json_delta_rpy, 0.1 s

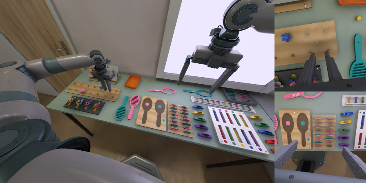R 511 -108 296, 0 0 -100, 0 -100 0, 128. L 501 420 79, 0 0 -100, 14 -99 0, 27. Base. Camera 129 31 591, 63 25 -74, 36 -93 0

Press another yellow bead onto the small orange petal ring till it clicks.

{"left": {"position": {"x": 14.8, "y": -17.5, "z": -2.7}}}
